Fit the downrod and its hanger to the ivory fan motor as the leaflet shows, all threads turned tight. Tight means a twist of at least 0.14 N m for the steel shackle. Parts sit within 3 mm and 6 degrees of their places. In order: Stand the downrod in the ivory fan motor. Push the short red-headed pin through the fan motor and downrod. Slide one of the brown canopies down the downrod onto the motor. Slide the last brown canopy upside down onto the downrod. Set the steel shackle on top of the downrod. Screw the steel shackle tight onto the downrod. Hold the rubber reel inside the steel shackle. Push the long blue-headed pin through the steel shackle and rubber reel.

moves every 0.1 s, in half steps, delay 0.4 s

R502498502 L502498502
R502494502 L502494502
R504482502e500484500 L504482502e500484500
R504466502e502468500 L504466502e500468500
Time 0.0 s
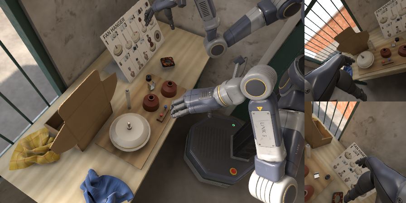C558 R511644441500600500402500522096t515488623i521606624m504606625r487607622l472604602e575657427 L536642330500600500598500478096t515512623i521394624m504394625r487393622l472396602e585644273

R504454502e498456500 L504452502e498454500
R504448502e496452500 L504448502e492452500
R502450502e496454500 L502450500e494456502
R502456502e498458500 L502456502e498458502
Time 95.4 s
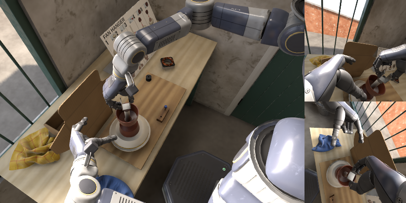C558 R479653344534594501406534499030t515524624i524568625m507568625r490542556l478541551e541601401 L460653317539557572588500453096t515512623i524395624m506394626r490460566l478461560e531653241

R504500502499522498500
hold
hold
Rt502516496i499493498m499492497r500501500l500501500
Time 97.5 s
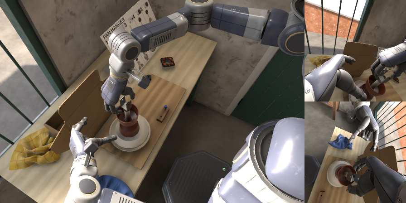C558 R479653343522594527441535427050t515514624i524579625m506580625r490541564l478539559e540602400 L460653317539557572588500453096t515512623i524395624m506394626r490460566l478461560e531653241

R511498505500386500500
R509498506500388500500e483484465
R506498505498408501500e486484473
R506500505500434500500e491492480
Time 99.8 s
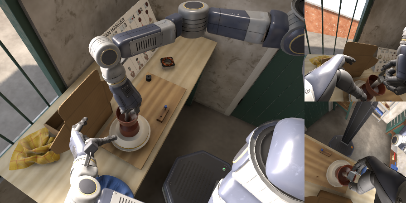C558 R480653344473594520576534444032t515523624i524570625m506570625r491541565l479539559e534598388 L460653317539557572588500453096t515512623i524395624m506394626r490460566l478461560e531653241

R499500498501576502500r500500497l501501498
R496500498501594502500r500501497l500500498e515510529
R496500498500602500500
R497500499500602500500r500501497l500500498e517506532
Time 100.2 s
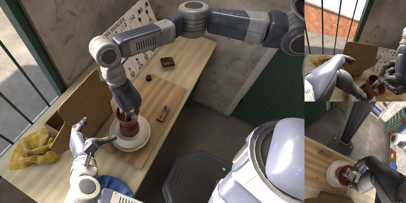C558 R480653343476594524568534435030t515524624i524569625m506569625r490540561l479540556e535599389 L460653317539557572588500453096t515512623i524395624m506394626r490460566l478461560e531653241

R497500502501602502500
R497500502501604502500
R497500502501604502500r499501499l500501499e514502524
R498500504500604500500
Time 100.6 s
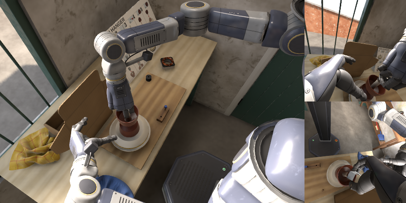C558 R480653343497594534510534406030t515524624i524568625m506569625r490541558l479540553e538601395 L460653317539557572588500453096t515512623i524395624m506394626r490460566l478461560e531653241

R499500506500602500500e507494514
R499500506500602500500
R500500507502604499500e497490499
R502500506502604499500
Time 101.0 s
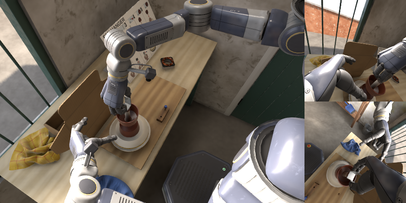C558 R479653343521594527441534427030t515524624i524568625m506569625r490542556l478541552e541602401 L460653317539557572588500453096t515512623i524395624m506394626r490460566l478461560e531653241

R503500508500604500500e492494489
R505500507500600500500e487492482
R505500507500584500500
R505500504500564500500
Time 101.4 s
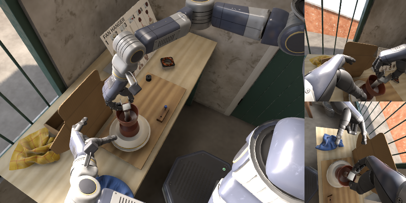C558 R479653344533594507408534480030t515524624i524568625m506569625r490542556l478541551e541601402 L460653317539557572588500453096t515512623i524395624m506394626r490460566l478461560e531653241

R504500502499538498500
hold
hold
hold
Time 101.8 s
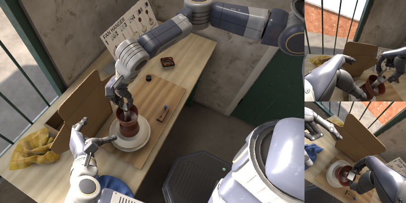C558 R479653344528594482421533551029t514524624i524568625m506569625r490542556l478541551e539600398 L460653317539557572588500453096t515512623i524395624m506394626r490460566l478461560e531653241

Rt501510498i499495499m500495499
R504500499500498500500t499500500i500499500m500499500
Rt500499500i500502500m500501500
R503500501499496498500t500498500i500503500m500503500
R503500501499490498500t500498500i500504500m500504500
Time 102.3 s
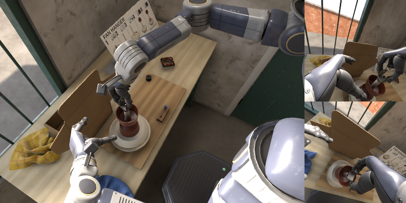C558 R479653344526594479427534559030t515524624i524568625m506569625r490542556l478541551e539600398 L460653317539557572588500453096t515512623i524395624m506394626r490460566l478461560e531653241

R502498499500482500500t501493500i500508500m500509500r500499502l500499502
R502498499500462500500i500508500m500507500r501497503l500499504
R501498497500438500500r500499506l500499503e507494514
R502498496500414500500i500502500r500500504l501499505
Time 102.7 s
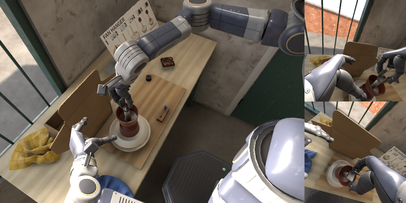C558 R479653344527594479425534557035t514521624i524571625m506571625r490542556l478541551e539600398 L460653317539557572588500453096t515512623i524395624m506394626r490460566l478461560e531653241

R504498492498394501500r500500503
R505500494498386501500r500500502l501499504e508506511
R505498494500386500500r500500502l500500502e501500502
R507498495501386502500r500500502e494502492
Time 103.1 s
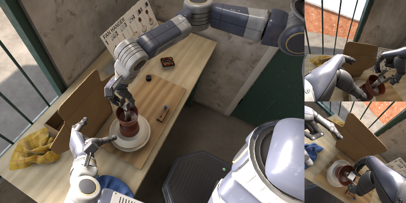C558 R479653344533594491410535526049t515515624i524579625m506579625r490540561l478540555e540600400 L460653317539557572588500453096t515512623i524395624m506394626r490460566l478461560e531653241

R508498494498384501500r500500502e493506486
R512498496498384501500r500500502e489504481
R512498499500386500500l501500500
R511500502500386500500
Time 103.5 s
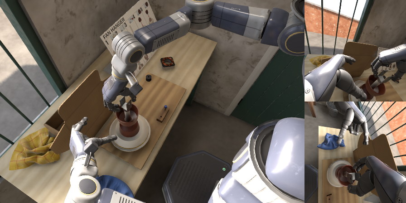C558 R479653343530594519421535450050t515514624i524579625m506579625r490540564l478539559e541601401 L460653317539557572588500453096t515512623i524395624m506394626r490460566l478461560e531653241

R511500502500384500500
R509498503500384500500e481486462
R511498505498388501500e482484467
R509498506498408501500e487486475
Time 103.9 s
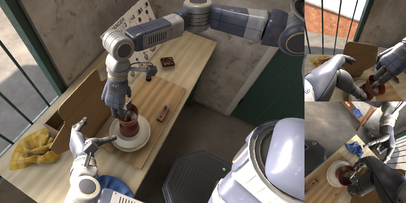C558 R480653343505594534488535407050t515514624i524579625m506579625r490540566l479539559e538602396 L460653317539557572588500453096t515512623i524395624m506394626r490460566l478461560e531653241

R506500505500434500500
R502498503500464500500
hold
hold
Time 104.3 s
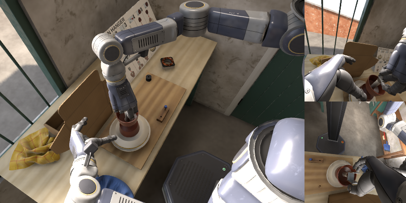C558 R481653343478594526561534429050t515514624i524579625m506579625r490540566l479539559e535599389 L460653317539557572588500453096t515512623i524395624m506394626r490460566l478461560e531653241

hold
Rt500505500i500495500m500495500
hold
Rt500505500i500495500m500495500
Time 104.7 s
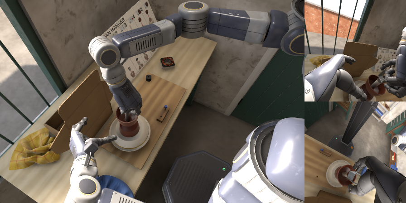C558 R480653343473594520576534445050t515514624i524579625m506579625r490540566l479539559e534598388 L460653317539557572588500453096t515512623i524395624m506394626r490460566l478461560e531653241

Rt500504500i500495500m500495500
Rt500504500i500495500m500495500
Rt500504500i500495500m500495500
Rt500504500i500495500m500495500
Rt500499500i500498500m500501500
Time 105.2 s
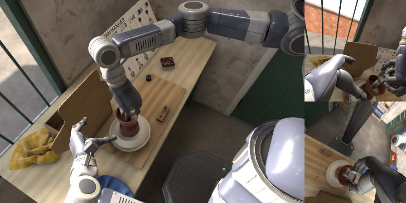C558 R480653343473594520576534444041t515519624i524574625m506574625r490540566l479539559e534598388 L460653317539557572588500453096t515512623i524395624m506394626r490460566l478461560e531653241

Rt500509498i499497499m500497499r500500499l500500499
Rt501519495i499493498m500492497r500500497l500500497
Rt502526493i499489497m500488496
Rt502523494i499488497r500500497
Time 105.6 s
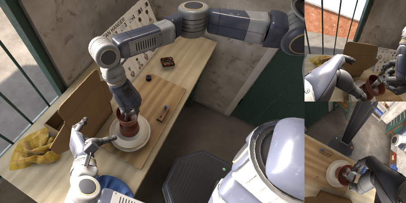C558 R480653343473594520576534444033t515521625i524569626m506569626r490540566l479539559e534598388 L460653317539557572588500453096t515512623i524395624m506394626r490460566l478461560e531653241

R503498501501512502500i498487497m499487496r500500497l501501498
R502500499501536502500l501501498
R502500499501560502500r500500497l501501498
R499500498501578502500t502523493m500488496l500500498e512508524
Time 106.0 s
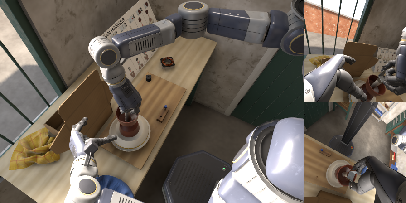C558 R480653343473594520576533444030t515524624i524569625m506569625r490540563l479539557e534598387 L460653317539557572588500453096t515512623i524395624m506394626r490460566l478461560e531653241

R497500499500586500500r500501497l500500498
R497500499500586500500
R497500499501586502500r500501498l500501498e514504527
R497500499501588502500
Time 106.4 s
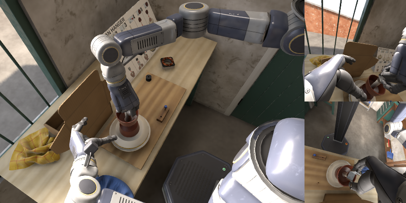C558 R480653343481594528554534423030t515524624i523568625m506569625r490540560l479540554e535600389 L460653317539557572588500453096t515512623i524395624m506394626r490460566l478461560e531653241

R498500501501588502500
R498500504500588500500r499501499l500501499e510498522
R498500504502588499500
R498500504502588499500
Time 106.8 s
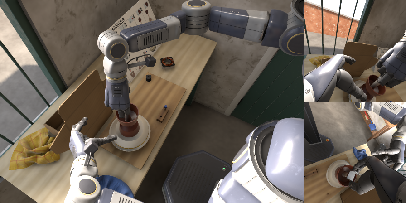C558 R480653343502594534495534406029t515524624i523568625m506569625r490541557l479541552e538601395 L460653317539557572588500453096t515512623i524395624m506394626r490460566l478461560e531653241

R501500504500578500500
R502500503500558500500t507524493i499490497r500501499
R502500503502538499500e497488499
R502500503502522499500
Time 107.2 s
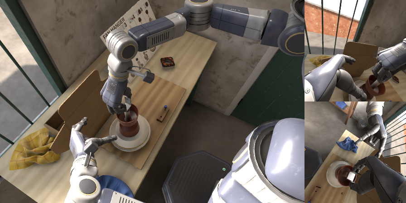C558 R479653343523594526438534429030t513524624i523567625m506569625r490542556l478542551e540601400 L460653317539557572588500453096t515512623i524395624m506394626r490460566l478461560e530653241

R504500502502512499500t510524493m499486495
R504500502502508499500
hold
R504500502502504499500t511524493
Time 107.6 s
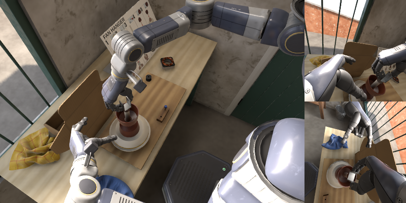C558 R479653343530594515416533457029t511524624i524566625m507570625r490543556l478542551e541601402 L460653317539557572588500453096t515512623i524395624m506394626r490460566l478461560e530653241

hold
hold
R504500499502480499500t512524493
R506500498502456499500
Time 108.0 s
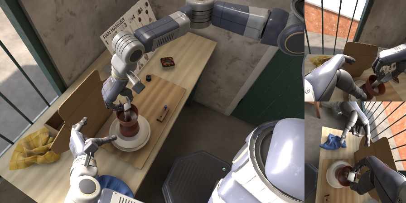C558 R479653343531594513414533461029t511524624i524566625m507570625r490543556l478542551e541600402 L460653317539557572588500453096t515512623i524395624m506394626r490460566l478461560e531653241

R506500498502448499500
R506500498502452499500
R506500498502460499500
R506500498500468500500t502524493i499488497m499489496
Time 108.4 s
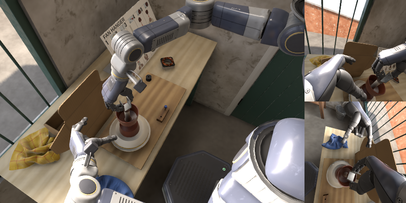C558 R479653343528594518422534447029t516524624i524567625m507569625r490543556l478542551e541601402 L460653317539557572588500453096t515512623i524395624m506394626r490460566l478461560e531653241

R506500501500476500500t500524493m499490496e497496495
R506500501502484499500
R504500502503488501500t498524493
R504500502500492500500
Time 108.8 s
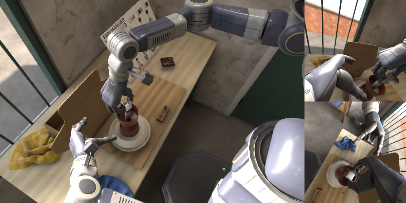C558 R479653343522594526440534427029t521524624i523568625m506567625r490543556l478542551e541602400 L460653317539557572588500453096t515512623i524395624m506394626r490460566l478461560e530653241

R504500502500496500500
R504500502502496499500
Rt498524493
R506500501502498499500
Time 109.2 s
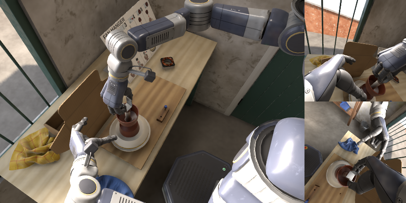C558 R479653343518594529450534420029t520524624i523568625m506567625r490543556l478542551e540601400 L460653317539557572588500453096t515512623i524395624m506394626r490460566l478461560e531653241

hold
R504500502502498499500
hold
hold
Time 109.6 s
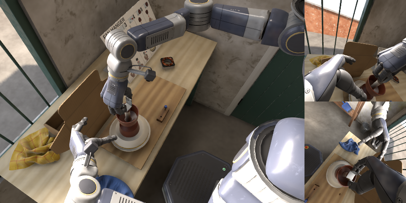C558 R479653343517594529452534419029t518524624i524568625m506567625r490543556l478542551e540602400 L460653317539557572588500453096t515512623i524395624m506394626r490460566l478461560e531653241

hold
Rt498524493
hold
hold
hold
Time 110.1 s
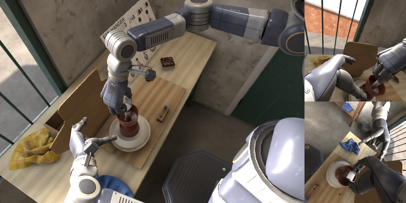C558 R479653343517594529453534419029t517524624i524568625m506568625r490543556l478542551e540602400 L460653317539557572588500453096t515512623i524395624m506394626r490460566l478461560e531653241

hold
Rt500516496i499493498m500493498
R504500502502498499500t500504500i500498500m500498500
Rt500499500i500501500m500501500
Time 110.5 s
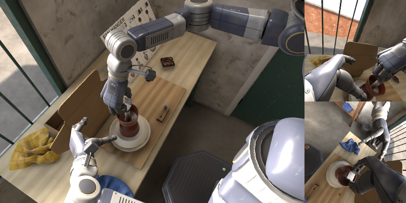C558 R479653343517594529453534419029t516524624i524568625m506568625r490543556l478542551e540602400 L460653317539557572588500453096t515512623i524395624m506394626r490460566l478461560e531653241

Rt500498500i500503500m500503500
Rt500498499i500504500m500504500
R503494501t500496500i500506500m500505500r500500501l500500501
R502478499t500491500i500511500m500510500r500500503l501498503
R503458501m500509500r500497505l501497504
R506442505r500498506l500499503
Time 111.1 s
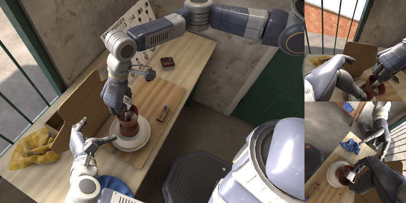C558 R480653343517594530453534418034t516521625i524569625m506570625r490543556l478542551e540602399 L460653317539557572588500453096t515512623i524395624m506394626r490460566l478461560e531653241

R513436515r500499503l500499502e502466513
R528450544r500500502l500500502e519474538
R539472570r500500502
R543486575t499500500r500499503l501500502
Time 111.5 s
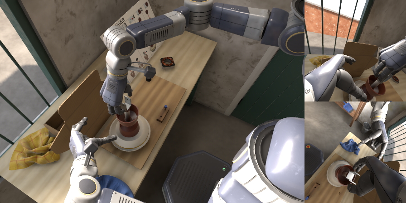C558 R480647343517594530453535419053t516513624i524581625m506580625r490541560l479540554e540598400 L460653317539557572588500453096t515512623i524395624m506394626r490460566l478461560e531653241

R537490564r500500502
R530494547500500500500r500500502l500500502
R523496533l500500502
R513496518r500500501e515498514
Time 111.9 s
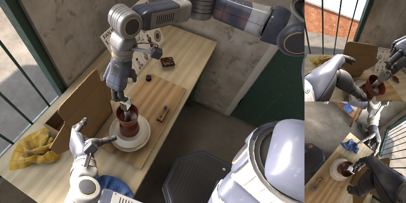C558 R485638354517594530453534419055t516512624i524582625m506581625r490540563l478540556e547596410 L460653317539557572588500453096t515512623i524395624m506394626r490460566l478461560e530653241

Re502492503
hold
R503500501
hold
